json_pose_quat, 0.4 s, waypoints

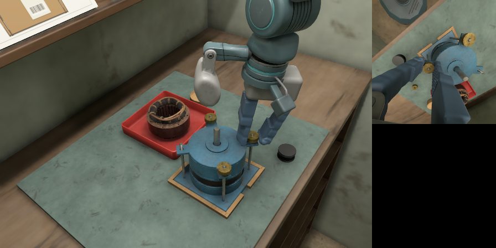R 448 -262 120, 13 3 -99, 96 26 13, 23. Camera 412 180 545, 25 -71 -66, -96 -28 -6
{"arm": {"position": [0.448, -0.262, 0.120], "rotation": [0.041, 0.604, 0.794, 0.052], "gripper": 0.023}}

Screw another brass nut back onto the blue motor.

{"arm": {"position": [0.447, -0.273, 0.121], "rotation": [0.066, 0.886, 0.458, 0.035], "gripper": 0.000}}
